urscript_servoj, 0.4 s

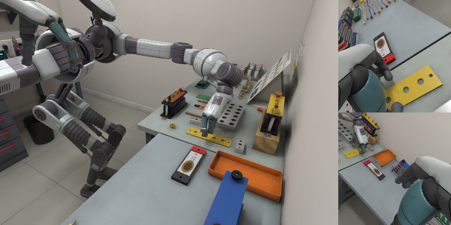R joints 147 111 -54 126 -72 102 -162, 340 -542 1161, 1 0 -100, 100 1 1, 119, tips 21 -14 152, 30 130 154, 6 130 155. L joints 123 3 -86 64 113 -67 -53, 774 -268 827, 1 1 -100, 31 95 1, 32, tips 24 -22 137, 24 -94 138, 9 -54 93. Torso joints 269. Base. Camera 733 -971 1296, -16 86 -49, 98 20 2
servoj([2.5626, 1.9452, -0.9373, 2.1977, -1.2637, 1.7842, -2.8269]) # right
rq_move(0) # right
set_thumb([0.021, -0.014, 0.152]) # right
set_index([0.030, 0.130, 0.154]) # right
set_middle([0.006, 0.130, 0.155]) # right
servoj([2.1386, 0.0521, -1.5075, 1.1100, 1.9726, -1.1713, -0.9255]) # left
rq_move(187) # left
set_thumb([0.024, -0.022, 0.137]) # left
set_index([0.024, -0.094, 0.138]) # left
set_middle([0.009, -0.054, 0.093]) # left
set_torso([0.269])
set_base([0.000, 0.000, 0.0000])

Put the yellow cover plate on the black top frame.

servoj([2.1133, 0.0583, -1.5081, 1.1195, 1.9573, -1.1513, -0.9228]) # left
set_thumb([0.024, -0.021, 0.137]) # left
